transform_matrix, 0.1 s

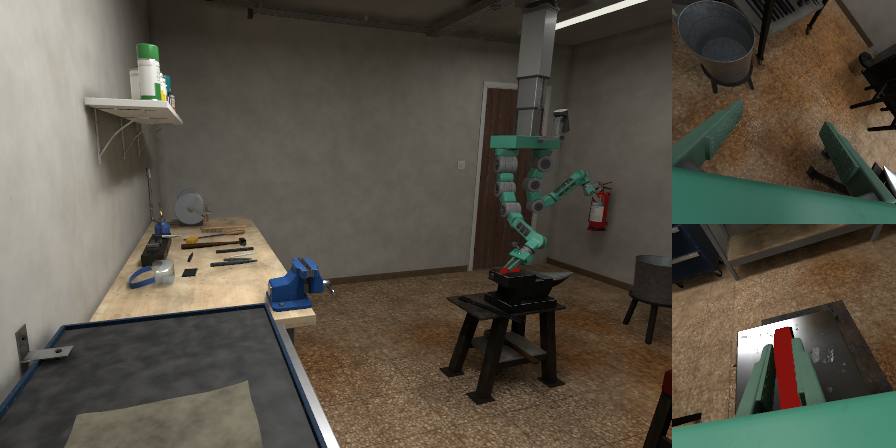R 342 -705 716, -26 -74 -62, -95 32 2, 21. L 325 484 991, 62 5 -78, 29 -94 17, 104. Base. Camera 1468 -2706 1372, -79 58 -19, 59 81 1
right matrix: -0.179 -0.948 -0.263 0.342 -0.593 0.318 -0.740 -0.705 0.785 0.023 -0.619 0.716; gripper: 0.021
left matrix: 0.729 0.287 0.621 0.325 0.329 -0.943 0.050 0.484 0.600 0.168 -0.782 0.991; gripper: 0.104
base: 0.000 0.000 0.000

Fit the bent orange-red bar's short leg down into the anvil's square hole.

right matrix: -0.179 -0.948 -0.264 0.341 -0.593 0.317 -0.740 -0.704 0.785 0.024 -0.619 0.712; gripper: 0.000
